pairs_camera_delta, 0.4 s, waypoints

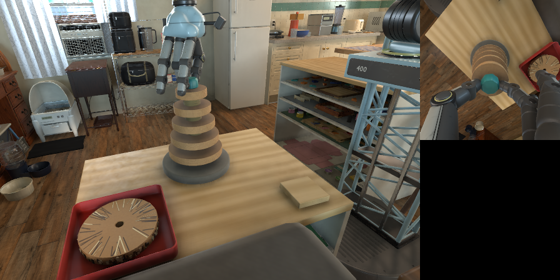R -55 -169 653, 4 89 46, -40 43 -81, 32, tips 0 -29 175, 30 102 173, 0 27 178, -30 100 175. Base. Camera 431, -3 -89 -46

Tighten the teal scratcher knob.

position x=+1 y=+0 z=-2 rotation rx=+1.6 ry=+38.3 rz=+20.0 grip=-15 thumb thumb_x=+0 thumb_y=+26 thumb_z=-11 index index_x=+0 index_y=-4 index_z=+2 middle middle_x=+0 middle_y=-39 middle_z=-19 ring ring_x=+0 ring_y=-3 ring_z=+1 | base forward=+0 left=+0 turn_left=+0.0
